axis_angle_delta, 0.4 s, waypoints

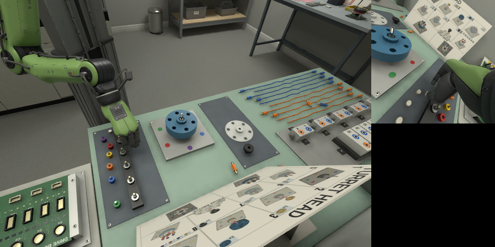R 403 -283 893, 0 0 -100, 91 -41 0, 12, tips 16 28 124, 15 66 126, 6 44 74, -10 41 66. Base. Camera 701 -514 1365, -30 60 -74, 87 49 5

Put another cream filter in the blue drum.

position: -0.6 0.1 0.2; rotation: 0.81 0.32 -0.49 0.1; gripper: 1.3; thumb: 0.0 0.0 0.0; index: 0.0 0.0 0.0; middle: 0.0 0.0 0.0; ring: 0.0 0.0 0.0
base: 0.0 0.0 0.0
